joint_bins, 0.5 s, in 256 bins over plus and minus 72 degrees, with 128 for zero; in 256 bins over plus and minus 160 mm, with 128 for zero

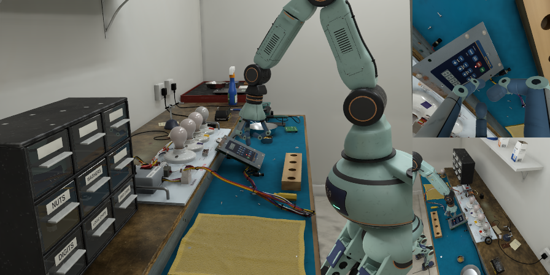R joints 36 9 131 13 28 -144, 305 -215 972, 13 -5 -99, -13 99 -6, 9, tips 0 0 147, 16 9 109, -16 9 109. Torso joints 286. Base. Camera 624 1166 1385, -11 -96 -27, -99 13 -4

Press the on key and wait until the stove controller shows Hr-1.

127 137 130 134 117 122 17 128 128 128 128 128 128 128 128 128 128 128 128 128
